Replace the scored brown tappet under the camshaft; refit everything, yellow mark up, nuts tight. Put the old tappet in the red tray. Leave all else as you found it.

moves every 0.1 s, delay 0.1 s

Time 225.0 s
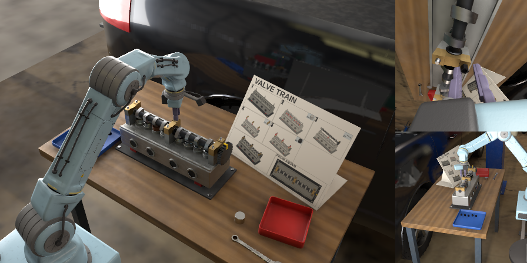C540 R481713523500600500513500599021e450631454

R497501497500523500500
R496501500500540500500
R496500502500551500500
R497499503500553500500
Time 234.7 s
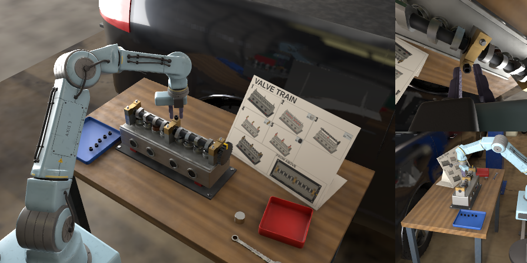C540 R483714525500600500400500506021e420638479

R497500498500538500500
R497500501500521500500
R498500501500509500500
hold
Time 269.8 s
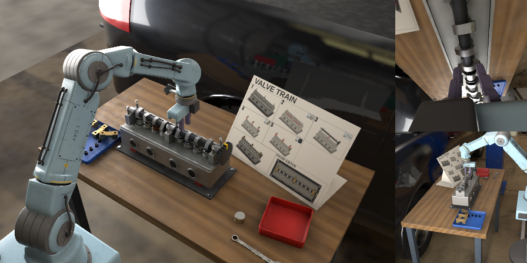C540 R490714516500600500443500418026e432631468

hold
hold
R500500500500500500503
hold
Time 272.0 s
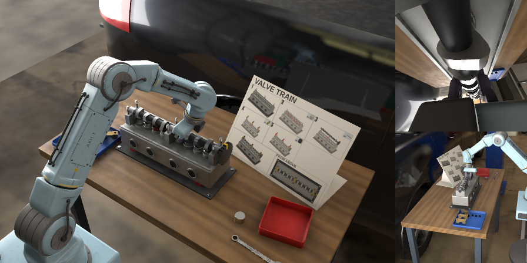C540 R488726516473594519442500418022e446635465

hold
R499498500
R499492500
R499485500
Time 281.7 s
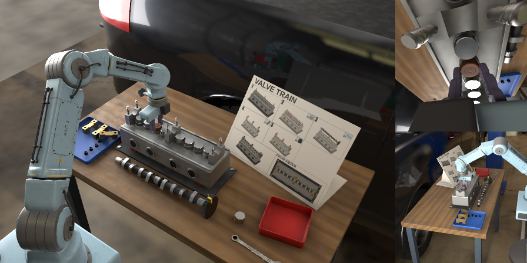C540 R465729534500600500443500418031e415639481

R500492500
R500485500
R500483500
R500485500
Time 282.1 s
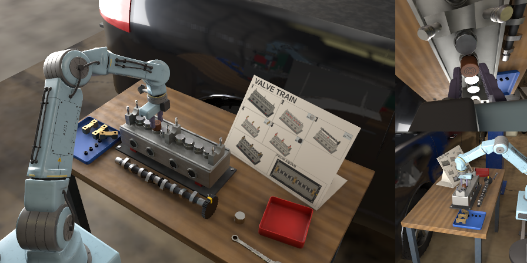C540 R465723534500600500443500418031e414637479

R500490500
hold
R500500500
hold
R500497499
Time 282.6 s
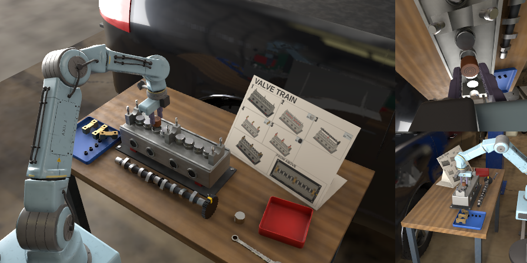C540 R465721534500600500443500418031e414636479

R501483499
R504468497
R515461487500501500500
R528462477
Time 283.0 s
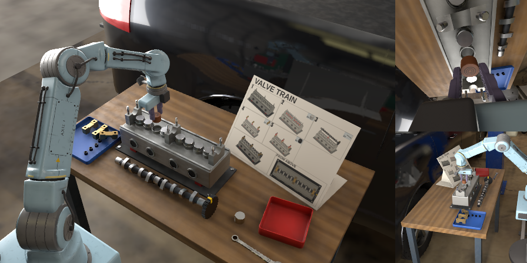C540 R465714533500600500443500418031e414634476

R539476469
R545491465
R548500463
R547501462500501500500
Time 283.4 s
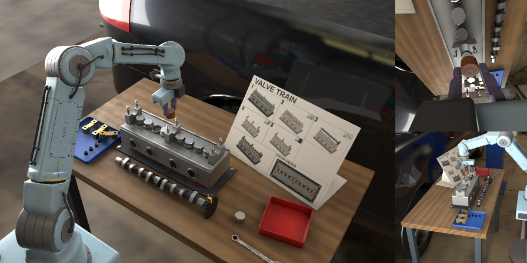C540 R483703519500600500442500418031e425629468

R548501461
R548501461
R548502462
R547502462
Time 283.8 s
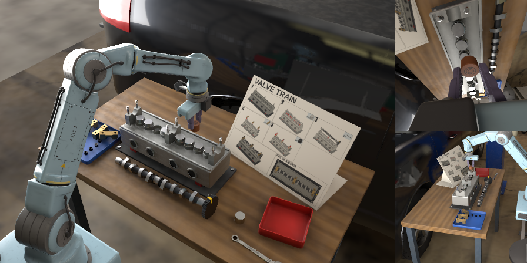C540 R504704502500600500442500419031e437630463

R548501462
R548501461
R547502462499501500500
R548502462
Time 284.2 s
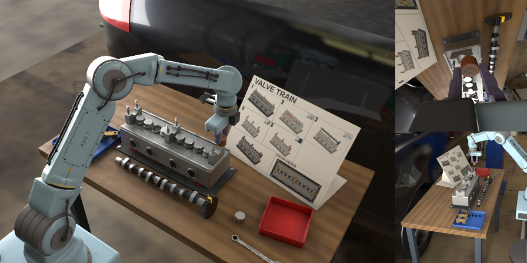C540 R525704485500600500441500419031e452634458

R548502462
R548502462
R548504462
R547508463500501499500
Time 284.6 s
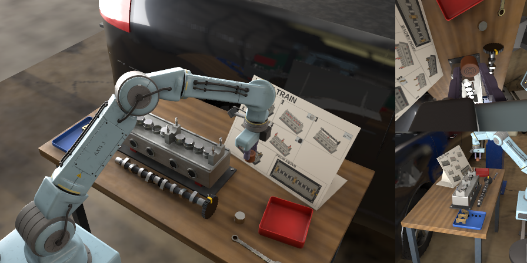C540 R543705470500600500441499419031e465640453

R545517464
R541528468
R532541475
R523551482
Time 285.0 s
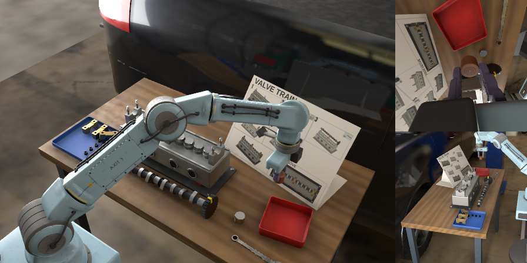C540 R563712454500600500440500420031e482654445

R513556490e516529501
R507559496500501500500e511528506
R502553500
R500545501
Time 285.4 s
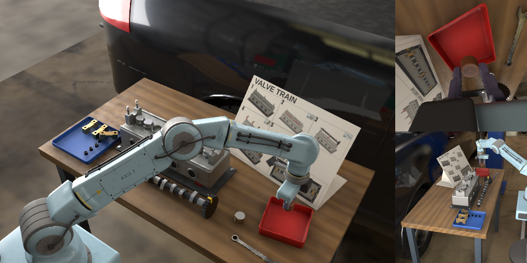C540 R570739449500600500440500420031e491670444

R499535501
R500526500
R500513500
hold
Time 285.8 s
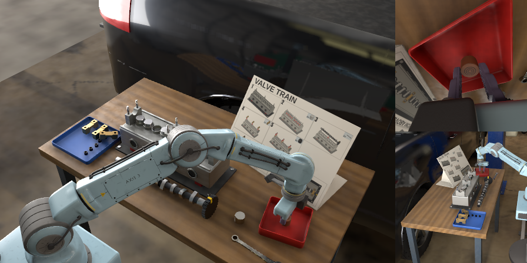C540 R570752449500600500439500420031e493675445

hold
hold
hold
R499500500500500500513
hold
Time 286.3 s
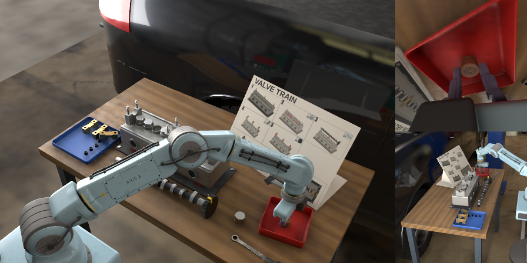C540 R570753449500600500439500420031e493675445

hold
hold
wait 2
R501497501
R501491501
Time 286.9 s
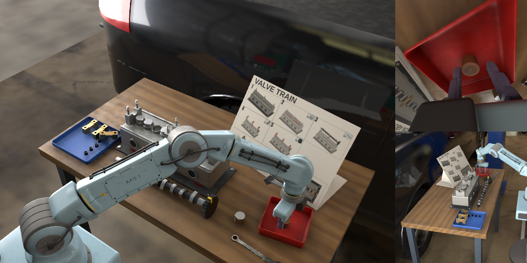C540 R570753449500600500439500420044e493675445

R494485502
R481482503
R467485506500499500500
R456491507500498500500
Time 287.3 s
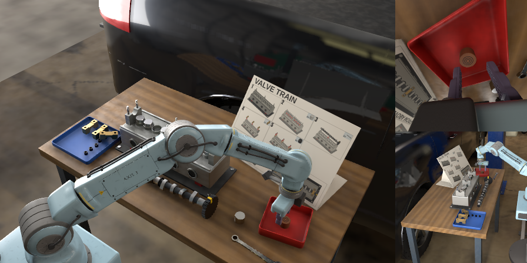C540 R566748450500600500439500420044e489669446

R451495508
R449496508500499500500
R454501508500499500500
R464508506
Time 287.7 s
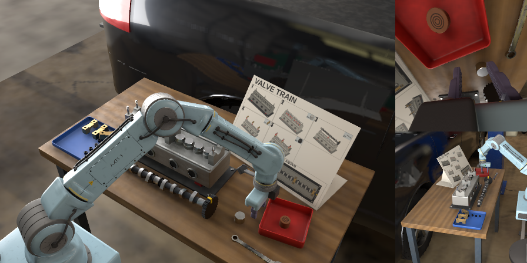C540 R546745453501600500441501419044e476651452

R478514504500499501500
R490515501
R498511501
R501505500
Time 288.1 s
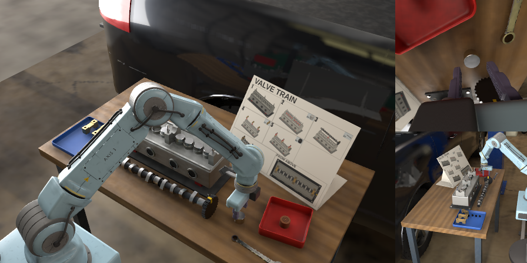C540 R535750455500600500442501418044e471648454

hold
hold
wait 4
R501500501
hold
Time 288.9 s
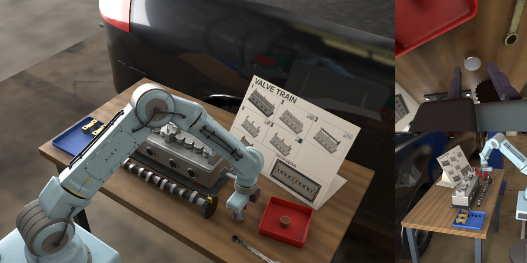C540 R535751455500600500442500418044e472648454

R500500500
hold
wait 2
R499500498
R499501497
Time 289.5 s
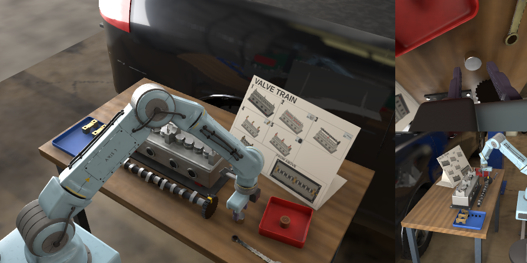C540 R535751455500600500442500418044e472648454

R499504497
R499507499
R500509500
R500509500
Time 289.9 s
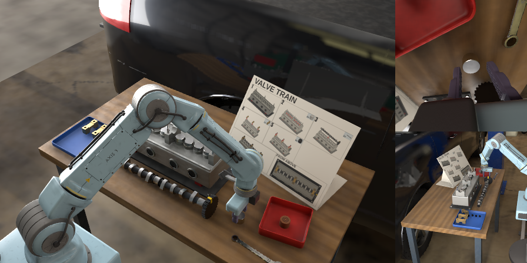C540 R535754454500600500442500418044e473650454

R499505499
R498501498
R499500498
hold
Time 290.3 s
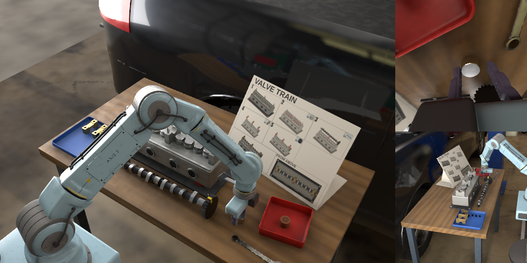C540 R535755454500600500442500418044e473650454

hold
hold
R500500500499500500460
R500500500499500500460
R500500501500500500460
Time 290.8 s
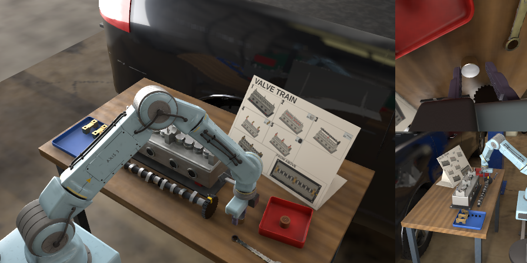C540 R535755454500600499442500418032e473650455

R500500500500500500469
hold
hold
R500497500
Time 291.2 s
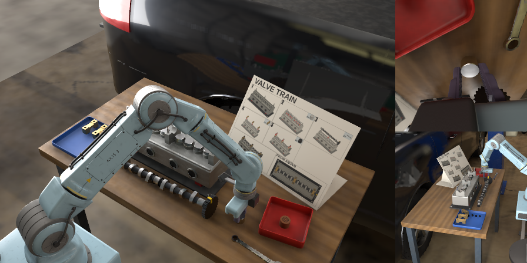C540 R535755454500600499442500418030e473650455

R500491500
R500477500
R500459500
R498445501
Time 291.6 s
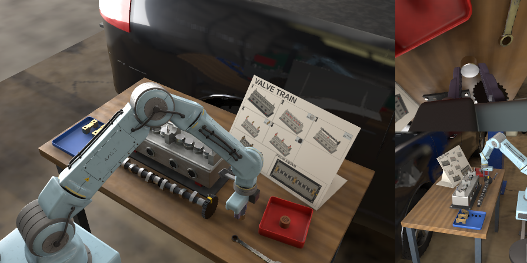C540 R535745454500600500442500418030e469645453

R496440504
R491440510
R483443519
R474453529
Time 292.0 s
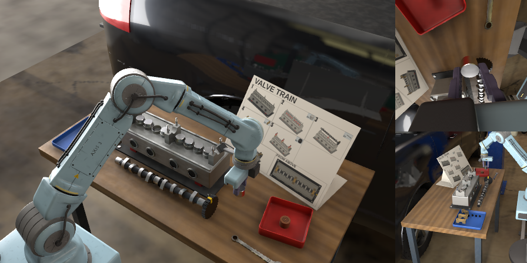C540 R532722457501600500442500418030e461635451

R467464538
R462477544
R459487547e466491513
R458493548e468494515
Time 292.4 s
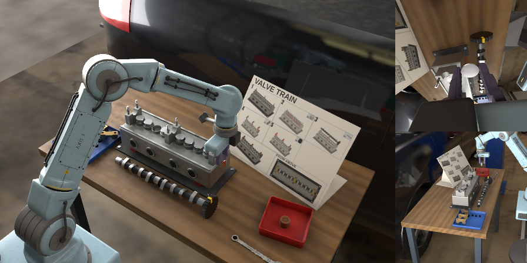C540 R515708476500600499442500418030e442626454

R457495548501500500500
R457496548
R457496548
R457496549
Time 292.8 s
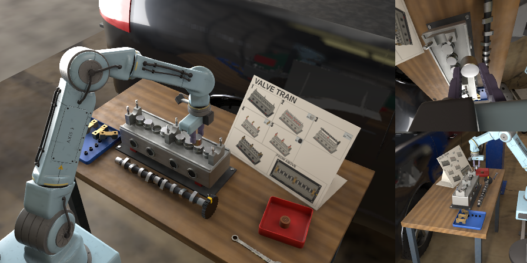C540 R496706498501600500442500418030e430625460

R458496548
R458497548
R458497548
R459504546
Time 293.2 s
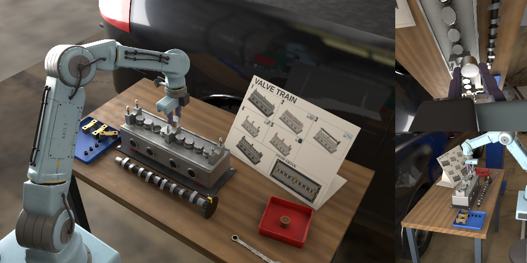C540 R478704519501600500442500418030e420627467

R462517543
R470531534
R483540520
R493538508
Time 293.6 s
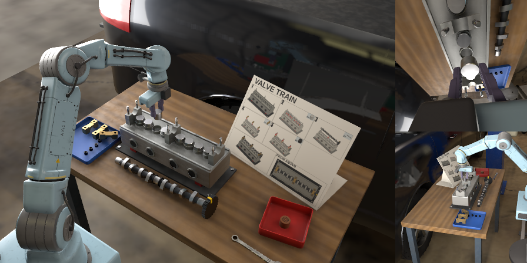C540 R465714533501600500442500418030e415632474

R499528502
R500516499
hold
hold
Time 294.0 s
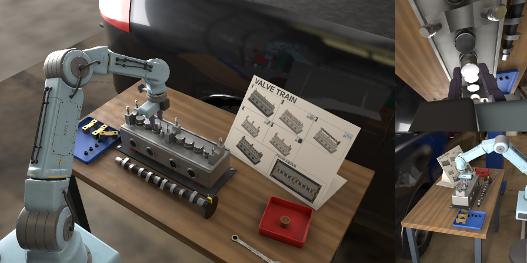C540 R464724534500600500442500418030e415637479

hold
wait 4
R500501500
R501502500
R501504500
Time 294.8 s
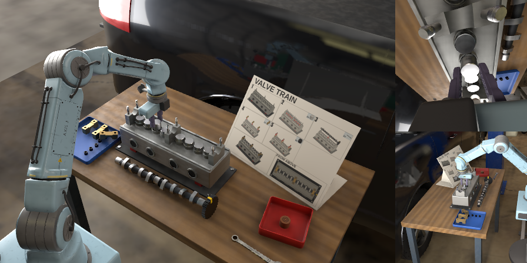C540 R465724534500600500442500418030e415637479

R500506500
R500510500
R500511500
R500508500
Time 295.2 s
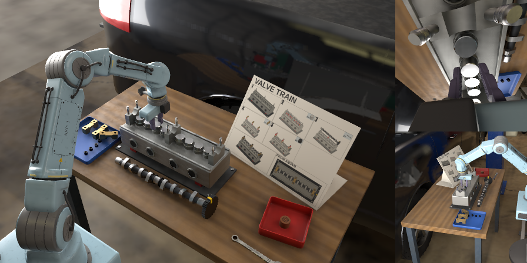C540 R465728534500600500442500418030e416638480

hold
hold
R500502500500500500510
R500502500500500500506
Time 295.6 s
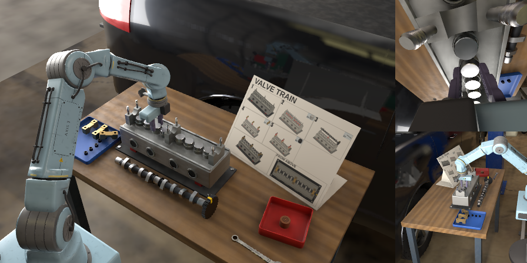C540 R465729534500600500442500418032e416639481

hold
hold
R501496500
R501490501
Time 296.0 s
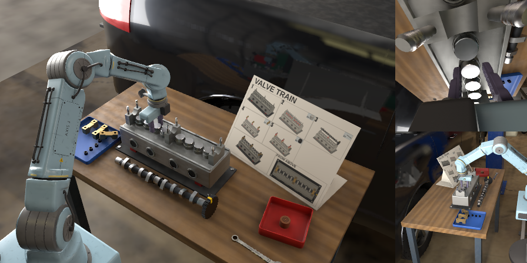C540 R465729534500600500442500418036e416639481

R502477498
R502462493
R505457479499500499500
R510466461
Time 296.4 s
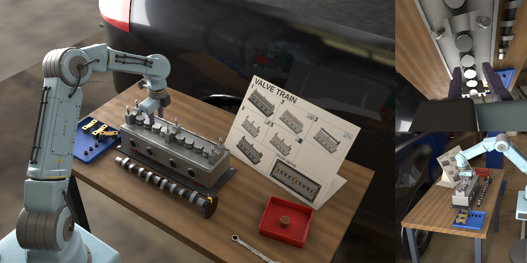C540 R466717531501600500442500418036e416635477

R514481447499500499500e497474468
R515494442499500499500
R514505441499500499500
R516513441
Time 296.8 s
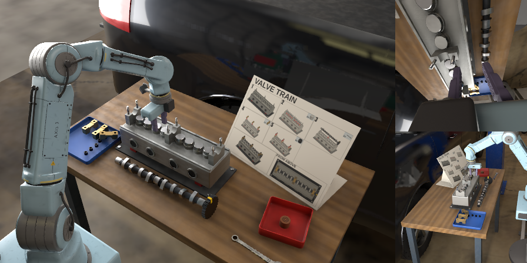C540 R471710509502600499442500418036e414624463

R515524446499501499500
R512537454
R508549467498500499500
R505557480
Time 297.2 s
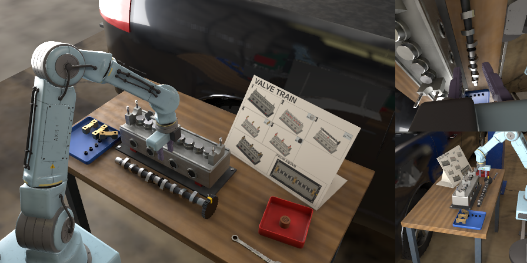C540 R477723487504600498442500419036e419620456

R503554491499500499500
R501543496
R500527499500500499500
R500512500
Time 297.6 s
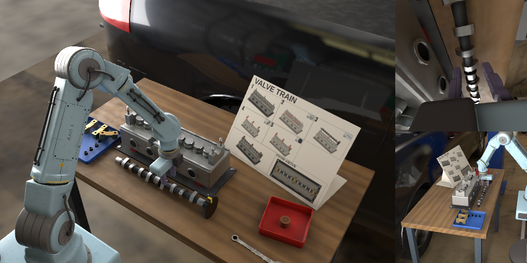C540 R478745483505600497442500419036e429629466

hold
hold
hold
R500500500500500500493
hold
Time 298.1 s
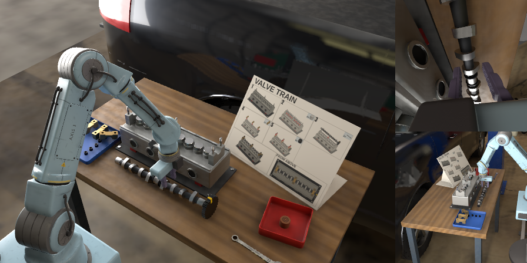C540 R478745483505600497442500419036e429629467

hold
hold
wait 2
R498511500503500505500
R497522501506500510500
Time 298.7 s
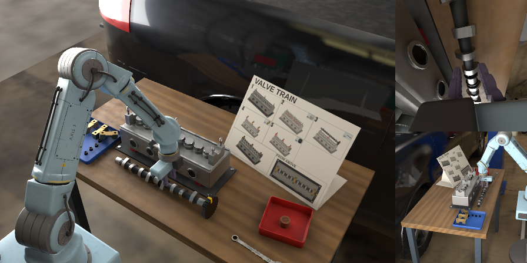C540 R478745483505600497442500419029e429629467

R499525500508501512500
R498520500509501513500
R498512499510500513500
R498505500510500513500
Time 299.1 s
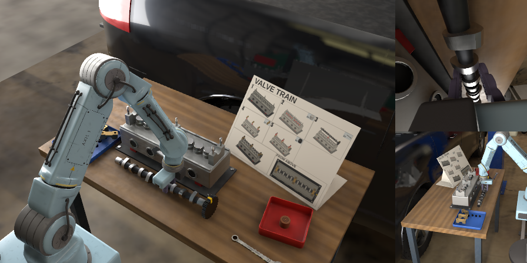C540 R477755483489599507441499419029e445633463

R498500500506500508500
R499500500502500503500
hold
hold
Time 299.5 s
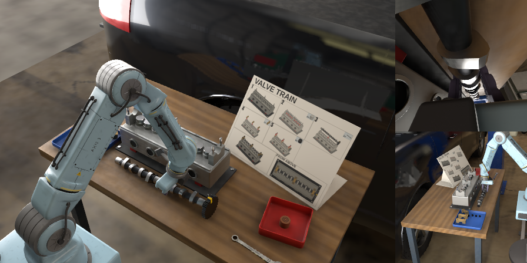C540 R476756483477596516441500419029e453635458

R499500500500500500471
hold
hold
hold
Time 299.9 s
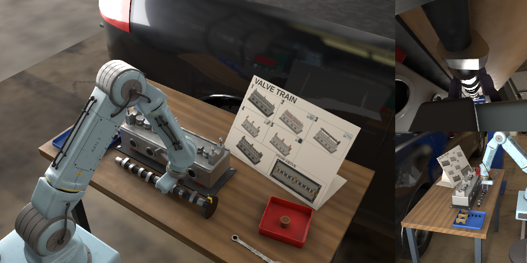C540 R476756483477596516441500419026e453635458

hold
hold
R500496500
R500489500
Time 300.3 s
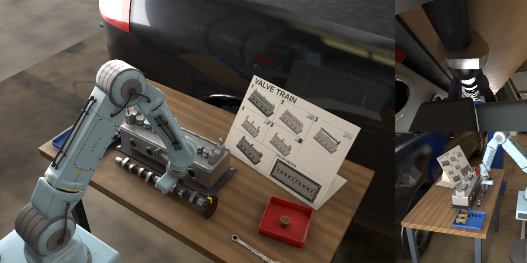C540 R476756483478596516441500419022e453634458

R500481500
R500476500
R501476500
R501484499
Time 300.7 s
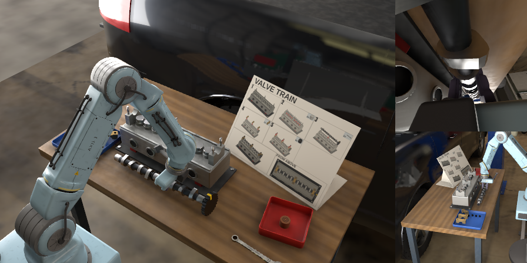C540 R476751483478596516441500419022e450631456

hold
hold
hold
R500495500500500502500
